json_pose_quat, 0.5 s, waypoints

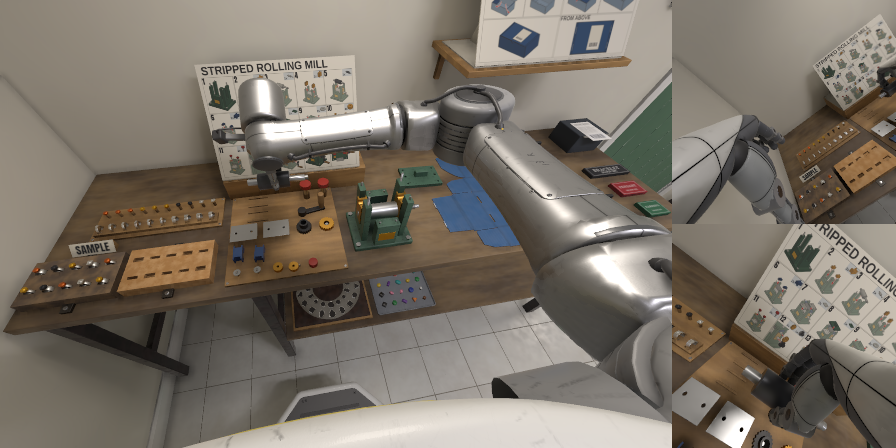R 649 65 156, -17 0 -99, 99 1 -17, 35, tips 14 25 134, 25 76 135, 6 76 135, -11 47 60. L 436 516 446, 0 0 -100, -100 0 0, 104, tips 9 10 133, 25 -112 135, 6 -113 135, -11 -113 131. Base. Head -9 51. Camera 131 -9 603, 61 -10 -78, -16 -99 0
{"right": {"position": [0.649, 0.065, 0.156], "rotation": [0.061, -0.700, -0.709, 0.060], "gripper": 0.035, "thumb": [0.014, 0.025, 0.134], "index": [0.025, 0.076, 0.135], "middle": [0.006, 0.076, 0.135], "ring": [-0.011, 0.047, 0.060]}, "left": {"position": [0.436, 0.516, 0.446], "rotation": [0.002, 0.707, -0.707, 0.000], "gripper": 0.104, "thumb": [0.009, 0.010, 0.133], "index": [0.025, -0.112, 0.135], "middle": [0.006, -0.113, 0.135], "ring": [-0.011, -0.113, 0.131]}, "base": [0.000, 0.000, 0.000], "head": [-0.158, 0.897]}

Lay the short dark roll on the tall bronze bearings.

{"right": {"position": [0.616, -0.054, 0.179], "rotation": [0.066, -0.699, -0.708, 0.069], "gripper": 0.019, "thumb": [0.016, 0.069, 0.115], "index": [0.023, 0.054, 0.128], "middle": [0.005, 0.052, 0.126]}, "left": {"position": [0.435, 0.517, 0.445]}}
